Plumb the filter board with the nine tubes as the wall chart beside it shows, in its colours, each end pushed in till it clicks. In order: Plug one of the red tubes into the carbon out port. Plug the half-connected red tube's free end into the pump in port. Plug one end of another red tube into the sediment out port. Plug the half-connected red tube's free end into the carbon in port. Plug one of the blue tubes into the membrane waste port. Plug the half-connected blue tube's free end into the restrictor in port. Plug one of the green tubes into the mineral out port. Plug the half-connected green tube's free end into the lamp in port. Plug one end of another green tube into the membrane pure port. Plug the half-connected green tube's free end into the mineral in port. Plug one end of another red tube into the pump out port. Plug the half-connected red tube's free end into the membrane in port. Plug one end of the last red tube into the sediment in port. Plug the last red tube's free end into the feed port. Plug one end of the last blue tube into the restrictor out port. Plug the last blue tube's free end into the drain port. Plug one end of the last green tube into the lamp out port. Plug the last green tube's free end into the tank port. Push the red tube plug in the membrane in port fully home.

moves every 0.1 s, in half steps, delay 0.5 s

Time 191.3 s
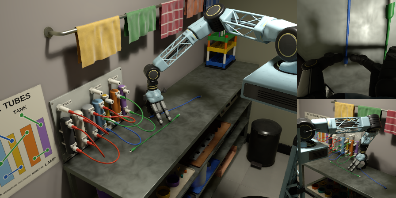C528 R500716604502600495554495416016t500479657i530623659m500518660r470623659e589577623

Rt500503500m500495500
Rt500499500m500499500
Rt500502499i500502498m500495497r500501499
Rt500505497i500498502m500490494r500498502
Rt500507496i500494505m500488493r500494505
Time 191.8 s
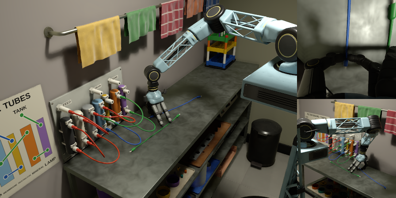C528 R500716605502600496554495416004t500484658i530622660m500511660r470622659e589577623

Rt500505498i500491507m500492496r500491507
Rt500503499i500490507m500496498r500491506
R499500502i500491507m500495497r500494504
R500496500t500504498i500492506m500493496
R501478496502502501500t500505498i500492505m500492496
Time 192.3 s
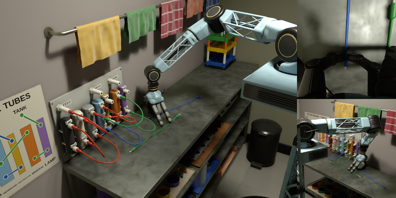C528 R500716604502600495554495416000t500485657i530619662m500509659r470617663e589577623

R504452488503506502500t500506497i500494504m500491495r500501499
R508424473502508501500t500505498i500497502m500493496e516434502
R513408460500510500500t500504499i500494503m500494497r500503498e517428501
R514406445498514499500i500495503e514424495
R514410433498518499500t500504498m500493496e512424491
